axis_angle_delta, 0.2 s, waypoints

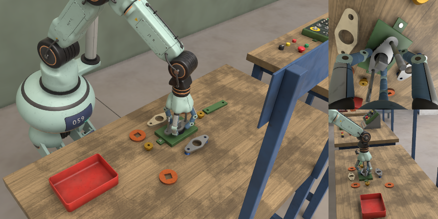R 487 89 33, 0 1 -100, 99 -14 0, 52, tips 0 -37 147, 27 18 146, -27 18 146. Base. Camera 971 -649 791, -47 63 -61, 78 62 5

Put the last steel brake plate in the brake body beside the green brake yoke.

position: -0.1 0.0 1.7; rotation: -0.11 -0.99 0.09 0.2; gripper: 3.6; thumb: 0.0 1.2 -0.3; index: -0.6 -1.1 -0.3; middle: 0.7 -1.1 -0.3
base: 0.0 0.0 0.0
